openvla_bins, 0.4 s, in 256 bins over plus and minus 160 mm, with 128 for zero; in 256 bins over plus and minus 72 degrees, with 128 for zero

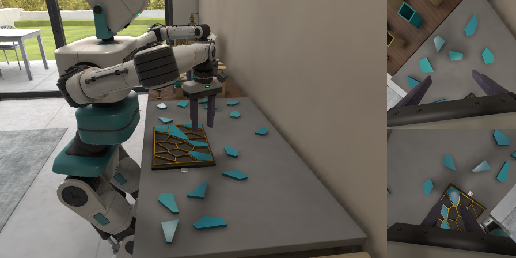R 32 -11 971, 0 89 45, -83 25 -49, 55. L 40 -220 1385, 0 89 45, 88 22 -43, 128. Base. Camera 568, 0 -89 -45

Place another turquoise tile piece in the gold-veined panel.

128 127 128 128 128 128 110 127 128 129 128 128 128 255 109 128 126
